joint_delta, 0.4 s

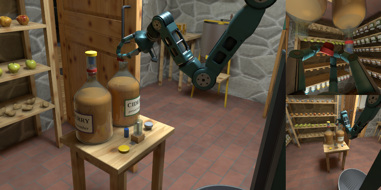R joints 8 19 126 -29 -104 -67, 579 -101 374, 86 1 -51, 26 86 44, 26, tips 0 -47 153, 7 4 152, -7 4 152. Torso joints 627. Base. Camera 298 989 656, 15 -91 -39, -98 -17 3

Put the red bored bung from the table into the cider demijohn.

R593543460539617234486t500514495i492496496m508496496 B500500500
